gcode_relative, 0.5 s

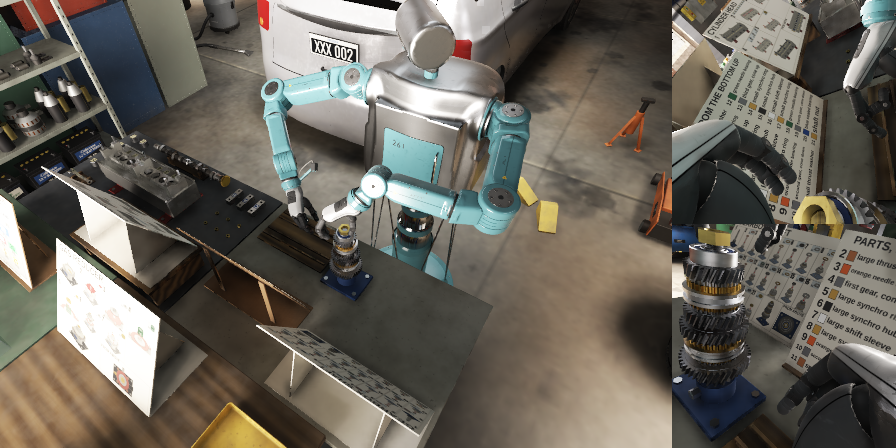R 401 -199 132, -17 47 -87, 94 34 0, 28, tips 15 17 125, 15 76 126, 6 43 74. L 476 -46 257, 0 0 -100, -61 79 0, 53, tips 15 -9 125, 24 -77 125, 6 -77 125. Base. Camera 1075 395 1105, -54 -40 -74, -56 83 -4

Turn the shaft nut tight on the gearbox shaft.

T1 G91 G1 X0.0 Y0.0 Z0.0 A0.0 B0.0 C0.0 S28.0
T2 G91 G1 X4.6 Y-24.3 Z-0.3 A0.3 B0.1 C4.0 S40.4
T2 M100 (thumb) 2.2 -6.4 -0.2
